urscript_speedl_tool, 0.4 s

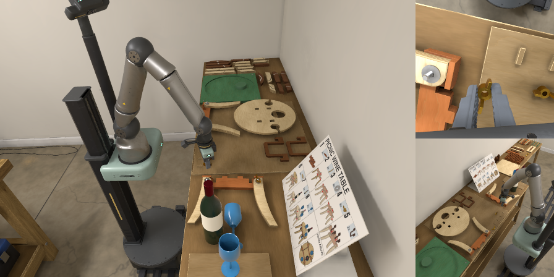R -68 860 900, 0 100 4, -26 -3 97, 16. Base. Camera 929, -5 62 78, 100 8 0

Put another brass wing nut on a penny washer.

speedl(in_tool([0.025, -0.048, -0.011, -0.02, -0.04, -1.71]), a=5)
rq_move(255)
set_base([0.000, 0.000, 0.000])
